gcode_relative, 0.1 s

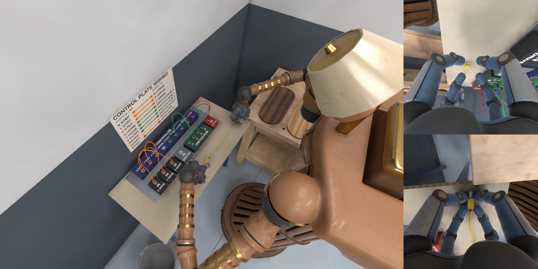R 457 -392 19, 0 0 -100, -57 82 0, 27, tips 0 -24 179, 23 0 179, 0 23 179, -24 0 179. L 491 118 80, 8 -49 -87, 59 72 -35, 43, tips 0 31 179, 31 0 179, 0 -31 179, -31 0 179. Base. Camera 230 510 1221, 28 -46 -84, -86 -50 -1

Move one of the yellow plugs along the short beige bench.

T1 G91 G1 X0.0 Y0.0 Z0.0 A0.0 B0.0 C0.0 S9.8
T1 M100 (thumb) 0.0 6.6 -4.8
T1 M100 (index) -10.7 -0.4 -7.7
T1 M100 (middle) 0.1 -10.7 -7.7
T1 M100 (ring) 10.7 -0.1 -7.7
T2 G91 G1 X0.0 Y0.0 Z0.0 A0.0 B0.0 C0.0 S43.3
